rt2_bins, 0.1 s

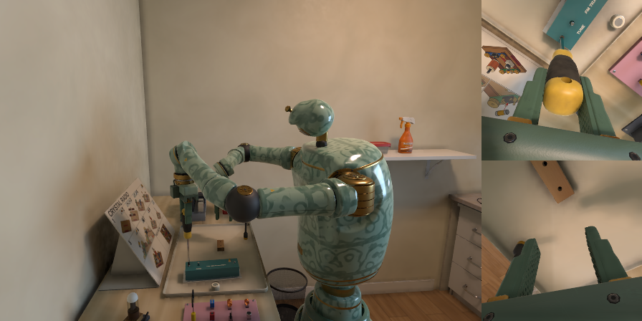R 429 -194 114, 0 0 -100, 94 -33 0, 48. L 563 64 221, 0 1 -100, -41 91 0, 31. Base. Camera 473 1008 605, -9 -98 -20, -100 9 0

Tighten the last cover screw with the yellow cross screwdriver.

0 128 128 128 128 128 128 143 128 128 128 129 128 84 198 128 128 128
